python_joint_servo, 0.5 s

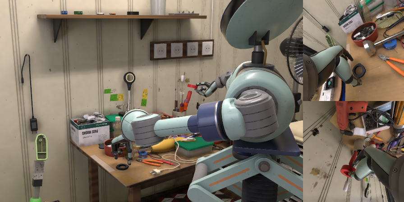R joints -9 64 66 46 84 -70 137, 329 -918 242, 91 -39 12, 22 20 -96, 5, tips 16 32 124, 17 59 125, 6 45 63, -10 43 56. L joints 74 -13 -97 57 -133 54 -125, 570 -228 42, 0 1 -100, -87 50 0, 48, tips 15 -4 124, 15 -90 125, 6 -43 74, -10 -40 66. Torso joints 114. Camera 104 1147 651, 23 -94 -23, -97 -24 0
right.servo_j([-0.157, 1.110, 1.161, 0.806, 1.463, -1.216, 2.386])
right.gripper.move(0.005)
right.move_thumb(0.016, 0.032, 0.124)
right.move_index(0.017, 0.059, 0.125)
right.move_middle(0.006, 0.045, 0.063)
right.move_ring(-0.010, 0.043, 0.056)
left.servo_j([1.290, -0.228, -1.688, 0.997, -2.314, 0.945, -2.184])
left.gripper.move(0.048)
left.move_thumb(0.015, -0.004, 0.124)
left.move_index(0.015, -0.090, 0.125)
left.move_middle(0.006, -0.043, 0.074)
left.move_ring(-0.010, -0.040, 0.066)
torso.move(0.114)

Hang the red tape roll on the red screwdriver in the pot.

right.servo_j([-0.113, 1.063, 1.097, 0.796, 1.469, -1.164, 2.340])
right.gripper.move(0.000)
right.move_thumb(0.018, 0.047, 0.119)
right.move_index(0.019, 0.043, 0.119)
right.move_middle(0.006, 0.045, 0.062)
left.servo_j([1.208, -0.249, -1.644, 0.928, -2.385, 0.918, -2.234])
left.move_ring(-0.010, -0.040, 0.065)
torso.move(0.113)
